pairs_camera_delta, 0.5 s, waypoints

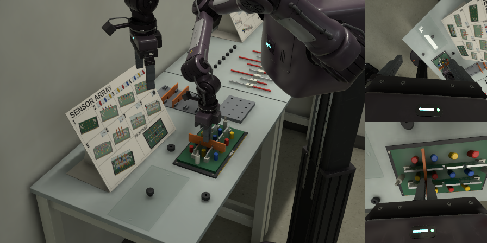R 86 57 1755, 0 83 56, 46 -50 73, 4. L -99 -125 1303, 0 83 56, -30 -54 79, 110. Base. Camera 1967, 0 -83 -56

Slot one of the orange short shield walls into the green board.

R: position x=+0 y=+10 z=+6 rotation rx=-0.1 ry=+0.1 rz=+0.1 grip=-4 | L: position x=+0 y=+0 z=+0 | base forward=+0 left=+0 turn_left=+0.0
